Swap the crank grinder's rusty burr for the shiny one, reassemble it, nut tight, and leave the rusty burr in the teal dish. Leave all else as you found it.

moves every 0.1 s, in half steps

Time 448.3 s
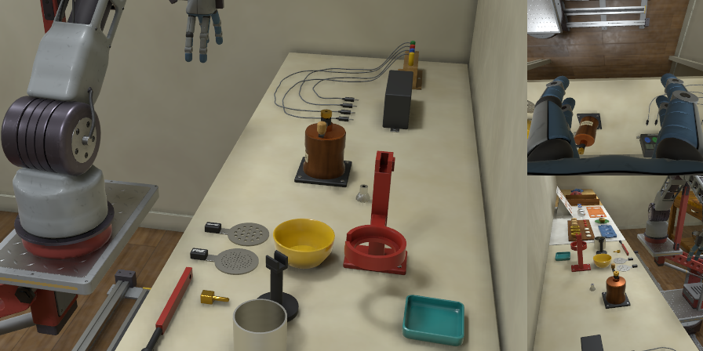C529 R462647678500600500520500598126t518426647i518574647m482574647r482426647e434560590

hold
R514498498500510500500t500504500i500496500m500496500r500504500
R535496493502524500500t500507500i500493500m500493500r500507500
R565492490506540499500t500510500i500490500m500490500r500510500
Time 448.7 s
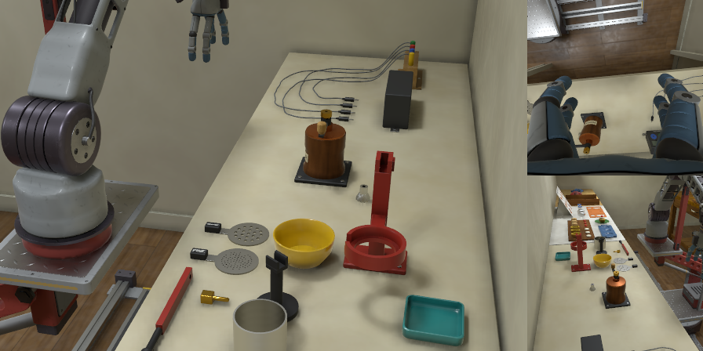C529 R467646677500600501531499595120t518432647i518568647m482568647r482432647e435560590

R588488493508554499500t500510500i500490500m500490500r500510500
R602488495510562499500t500509500i500490500m500490500r500510500
R609490496510564497500t500507500i500490500m500490500r500510500
R610490492510564497500t500505500i500489500m500489500r500511500
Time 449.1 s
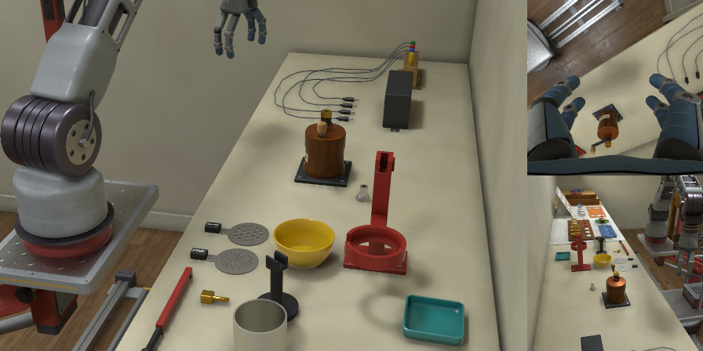C529 R488644676504600507569492572097t518443647i518556647m482556647r482444647e444562588

R609492488510564499500t500505500i500489500m500489500r500511500
R607496474510564501500t500506500i500489500m500489500r500511500
R603498460508566501500t500507500i500489500m500489500r500511500
R595500443505566503500t500508500i500489500m500489500r500511500
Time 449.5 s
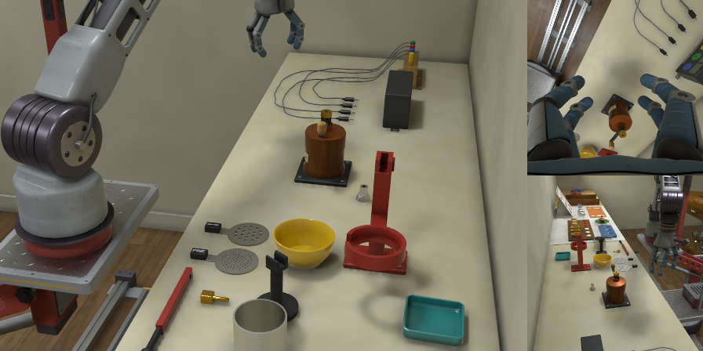C529 R508643672507599511592490538079t518449647i518544647m482544647r482456647e453564586

R583502431503566504500t500508500i500489500m500489500r500511500
R569506417501564506500t500509500i500488500m500488500r500512500
R555506407499564506500t500509500i500489500m500489500r500511500
R546510398495562509500t500509500i500495500m500495500r500505500
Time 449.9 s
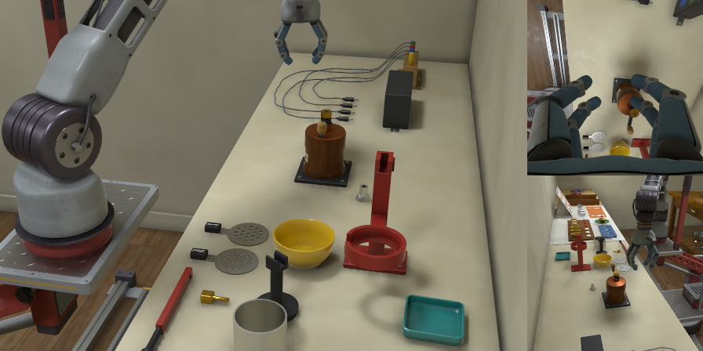C529 R524644652507599508599495487052t518461647i518529647m482529647r482471647e460562578

R535510396495560509500t500510500i500496500m500496500r500504500
R529512395495560509500t500507500
R523514395493560507500t500506500
R521516408493554507500t500502499i500497499m500497499r500503499
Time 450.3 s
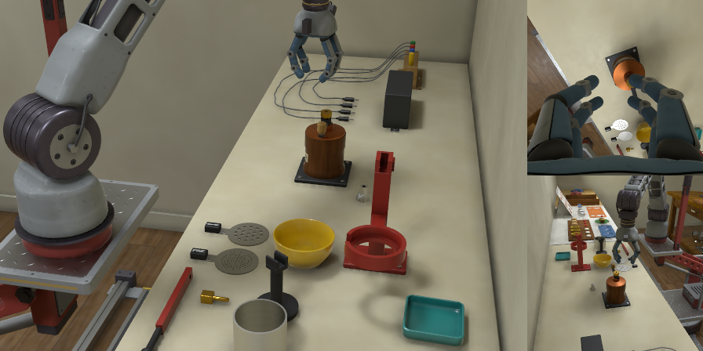C529 R530647630502600502584499446041t518470647i518527647m482527647r482473647e462556568

R519512424495546505500t500503500i500500499m500500499r500500499
R516510445497536505500t500502500
R513506464498526502500i500501500m500501500r500499500
R507504479498514500500
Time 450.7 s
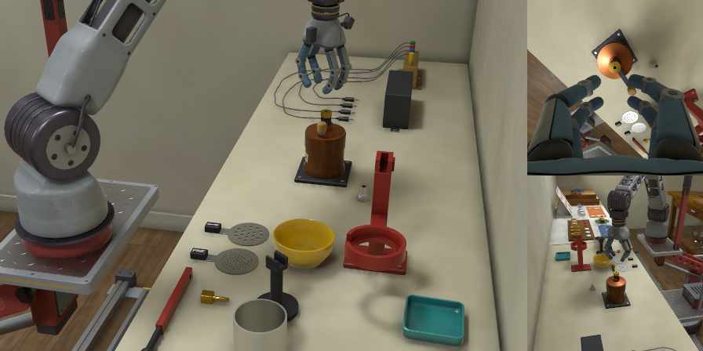C529 R533649620500600500569500428038t518473647i518527646m482527646r482473646e464554563

R503502491
hold
hold
R500500502500504500500t500501500
R499506504500522500500t500503500i500497500m500497500r500503500
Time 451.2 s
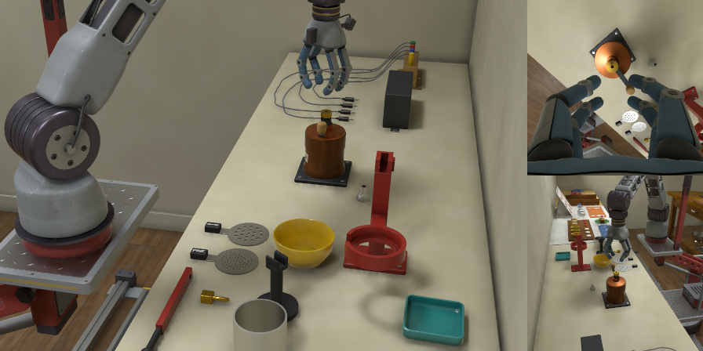C529 R533649619500600500568500427038t518473647i518527646m482527646r482473646e464554563

R499516508500544500500t500507498i500491498m500491498r500509498
R498526514500570500500t500502500i500499500m500499500r500501500
R497532519500588500500t500503500i500497500m500497500r500503500
R497534521500600500500t500498501i500502501m500502501r500498501
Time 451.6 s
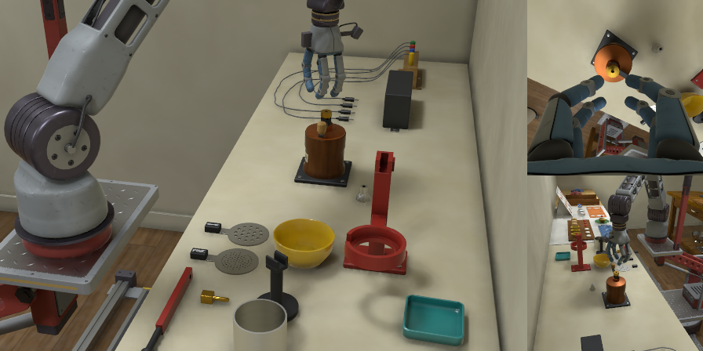C529 R533653622500600500537500407029t518477646i518523646m482523646r482478646e465556565

R497534521500602500500
R497532519500594500500
R496530515500580500500
R499530510500562500500
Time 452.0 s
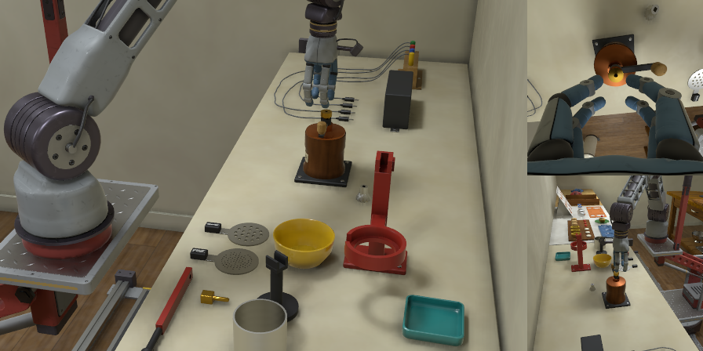C529 R532660626500600500470500405031t518476647i518523646m482523646r482477646e467560568

R499532506500546500500
R500532502500532500500
R498526500500520500500
R500516500500510500500
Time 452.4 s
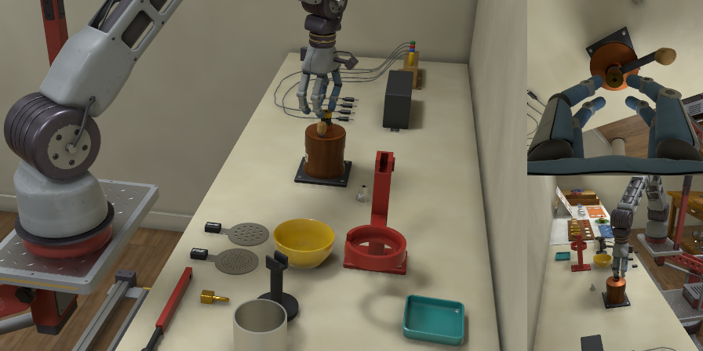C529 R532667627499600500442500419031t518476647i518523646m482523646r482477646e469562570

hold
hold
hold
Rt500504500i500497500m500497500r500503500
R502498502500498498500t500507500i500494500m500494500r500506500
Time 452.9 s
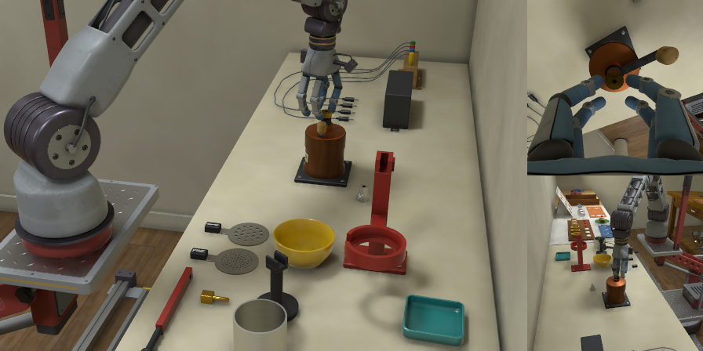C529 R532668627500600500440500420028t518478647i518522646m482522646r482478646e469562570

R502498502500496498500t500507500i500490500m500490500r500510500
R500498500t500505500i500495500m500495500r500505500
R500500500500496500500t500500499i500501500m500495500r500505500
R500500500500492500500t500507498i500491497m500494498r500506498
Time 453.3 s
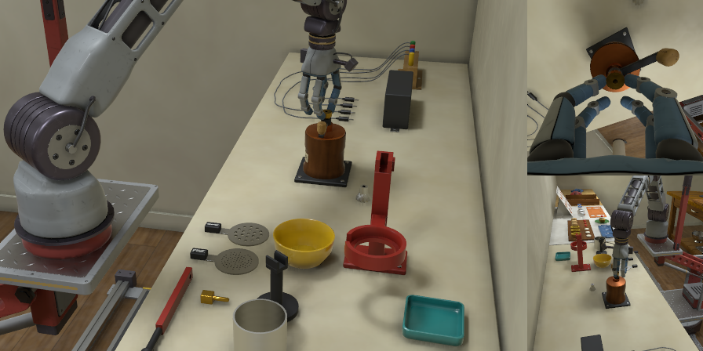C529 R532667627500600500442500418023t518481647i518520647m482516646r482484646e469562570

R497500496500476500500t500516494i500477491m500481492r500519492
R495500493500454500500t500524489i500465482m500472484r500528484
R496500486500422500500t500525487i500463480m500474484r500526484
R497498482500396500500t500526487i500463480m500477486r500523486
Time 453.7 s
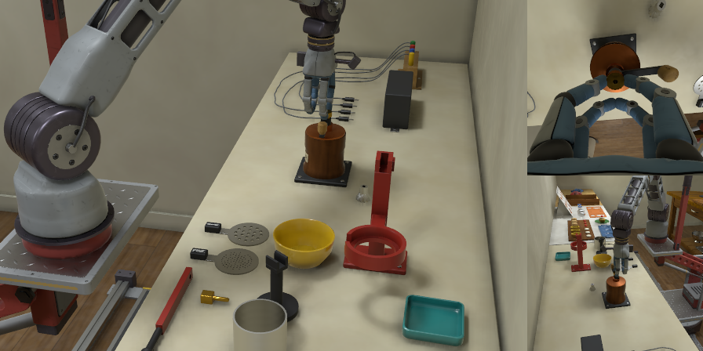C529 R531667625500600500481500402019t519483646i518518646m482505642r482495642e468561569

R499498480500382500500
R503498481500380500500
R510498482500380500500
R512498484500380500500
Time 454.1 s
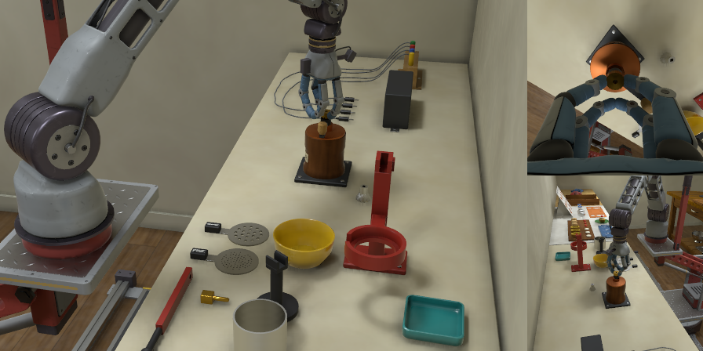C529 R532667621500600500562500421018t519483646i518518646m482505642r482495642e468560567

R516498487500378500500
R519498491500378500500
R519498495500380500500
R520498499500380500500
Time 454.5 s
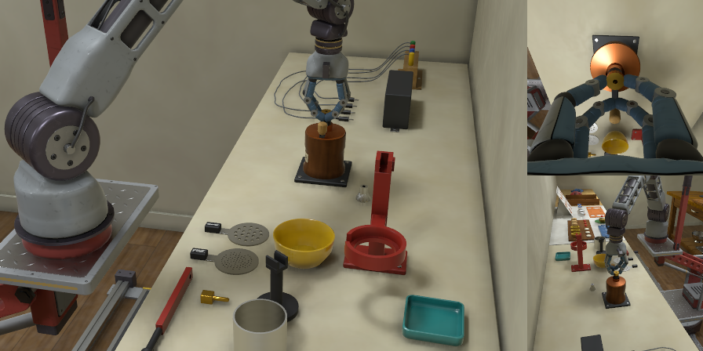C529 R536667619500600500600500495018t519483646i518518646m482505642r482495642e470560566

R521498503500380500500
R519498507500380500500
R518498511500380500500
R516498516500380500500
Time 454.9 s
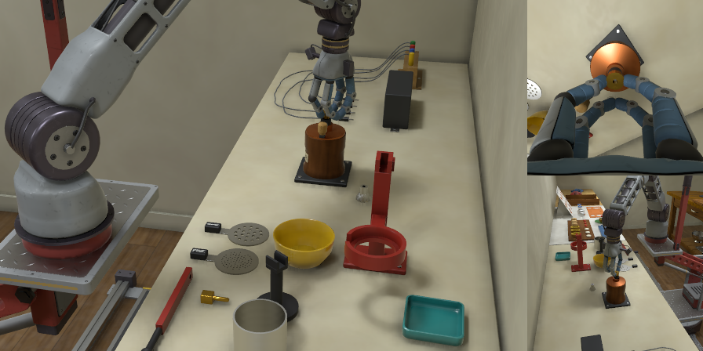C529 R539667620500600499569500573018t519483646i518518646m482505642r482495642e472563567

R511498519502380500500
R507498519502380502500
R503498522500380502500
R499498522500380500500
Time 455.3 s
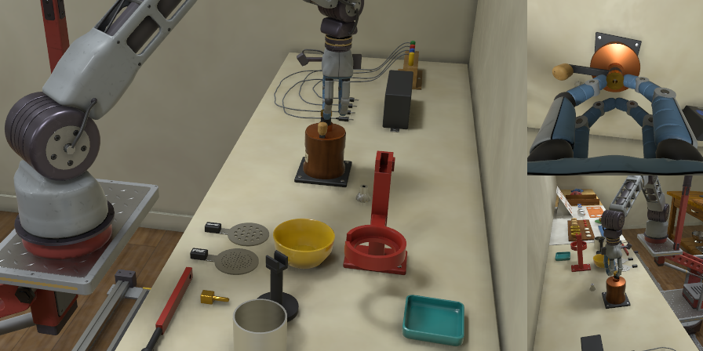C529 R541667624500600500501500600018t519483647i518518646m482505642r482495642e473566569

R495498521500380500500
R491498520500380500500
R486498516500380500500
R484498513502380500500
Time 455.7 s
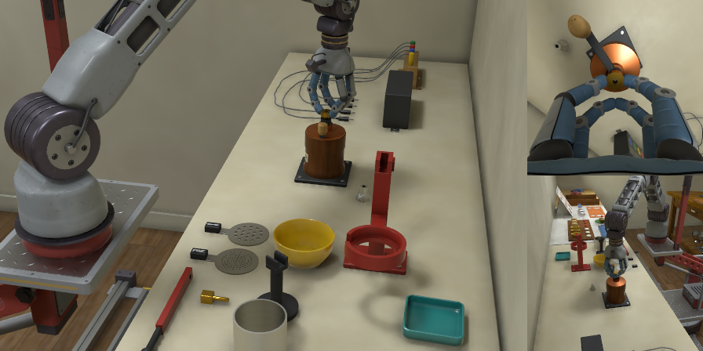C529 R539667628501600500418501558018t519483646i518518646m482505642r482495642e473566571

R481498509500378502500
R481498505500378502500
R480498501500380500500
R481498497500388500500
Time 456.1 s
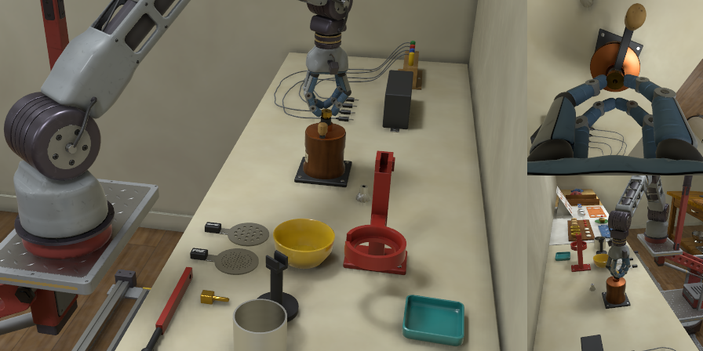C529 R535667629500600500403500476018t519483646i518518646m482505642r482495642e471565571

R488498498500428500500
R496498499500472500500
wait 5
R500496500
hold
hold
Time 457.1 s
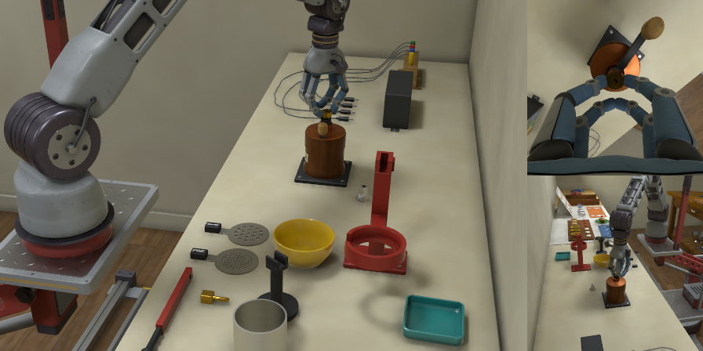C529 R534667628500600500410500456018t519483646i518518647m482505642r482495642e470564571

Rt500520491i501471487m500483491r500517491
R500496500500502500500t500507498i500490497m500494498r500506498
Rt500499500i500499500m500500501r500500501
R500498500498506500500i500500499m500501500r500500499
R502498502498520500500t500500499i500500499r500500499
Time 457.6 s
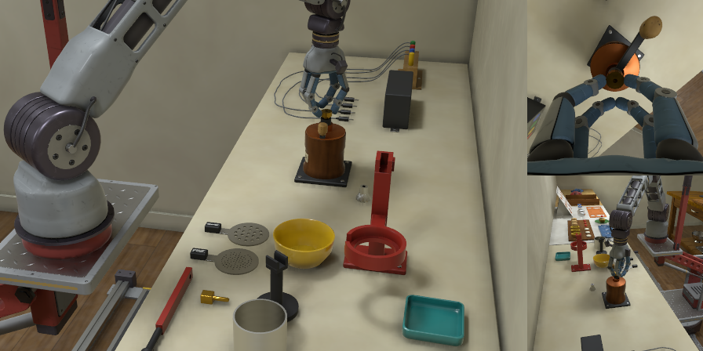C529 R534667628500600500409500459023t519481647i518520647m482507643r482493643e470564571

R506500501500538500500t500500499i500500499m500500499r500500499
R512500502500572500500t500498500i500502500m500502500r500498500
R516500502500602500500t500494500i500505500m500510502r500490502
R518502497500618500500i500505500m500512503r500488503
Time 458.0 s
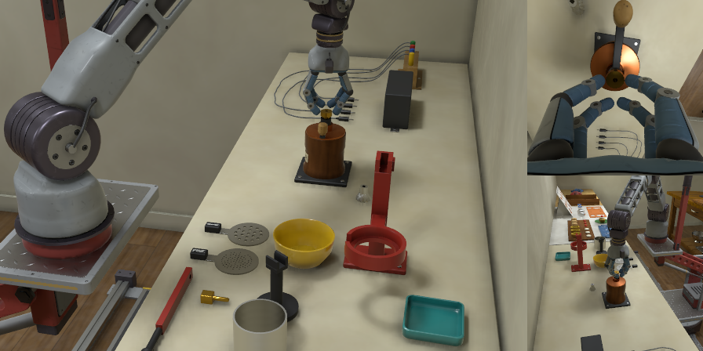C529 R537666629500600500401500514030t519477647i518523647m482512644r482488644e471565571

R517502493500620500500t500497500i500503500m500512503r500488503
R517502489500622500500t500501500i500499500m500508502r500492502
R514500488500622500500m500505501r500495501
R512498484500622500500
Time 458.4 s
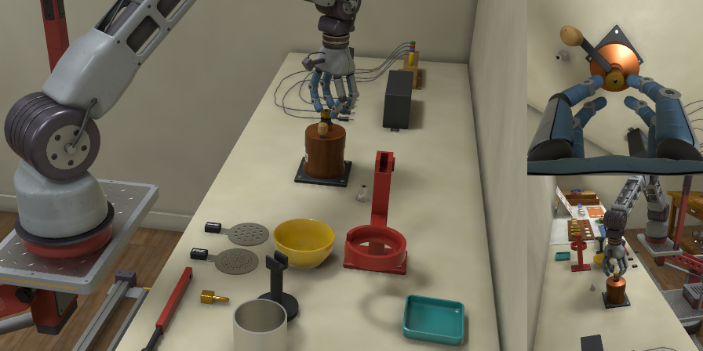C529 R540667626500600500447500585031t519477647i518524647m482522646r482478646e473566570

R508500483498622500500r500498500
R503500481498622500500m500501500
R499500480500620500500
R495498481500620498500
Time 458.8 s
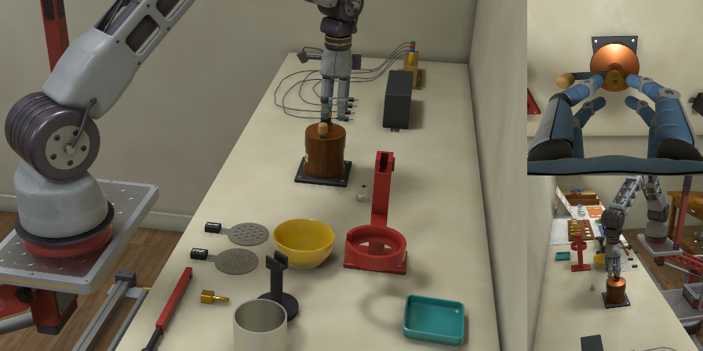C529 R541667622500600500530500595030t519477647i518523647m482523646r482477646e473565569

R491500483500622500500
R488500486500622500500
R484500488500622500500
R481500493500622500500
